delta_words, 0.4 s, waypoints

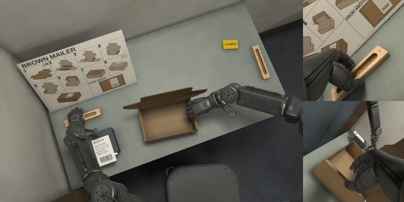R 190 1237 181, -19 98 -6, -92 -20 -34, 27, tips 13 20 104, 17 59 105, 4 59 105, -10 59 102, -23 61 92. L -303 1323 173, -1 100 3, 27 3 -96, 26, tips 14 -20 104, 17 -59 105, 3 -58 105, -11 -57 102, -23 -56 92. Base. Camera 2092, 1 98 19, 100 -1 0

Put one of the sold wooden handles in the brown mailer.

R open 1t500500500i500500499m500500500r500500500l501501500 L right 0 close 15t499478493i500513497m500505499r500503499l500500500 B500500500
